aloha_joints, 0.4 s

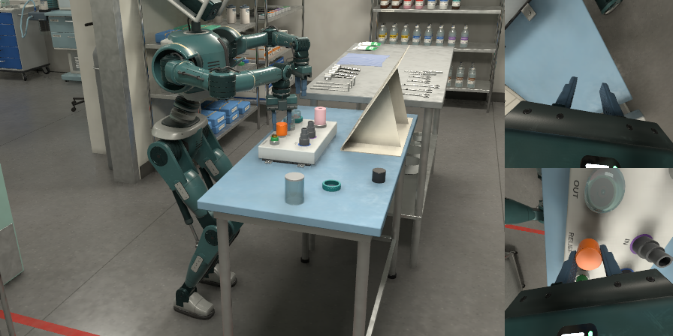R joints 90 34 -93 109 -91 87 -41, 417 -103 91, 0 0 -100, 90 43 0, 41. L joints 89 77 -87 124 -89 91 -88, 361 318 116, 0 -1 -100, -71 71 -1, 43. Torso joints 380. Base. Camera 1050 -1914 728, -36 85 -38, 93 38 -3
[1.545, 1.336, -1.511, 2.160, -1.553, 1.596, -1.535, 0.39, 1.573, 0.598, -1.623, 1.901, -1.587, 1.518, -0.715, 0.37, 0.380, 0.000, 0.000, 0.000]

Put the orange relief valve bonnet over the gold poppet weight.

[1.545, 1.336, -1.511, 2.160, -1.553, 1.596, -1.535, 0.39, 1.574, 0.596, -1.623, 1.900, -1.587, 1.520, 0.118, 0.33, 0.379, 0.000, 0.000, 0.000]
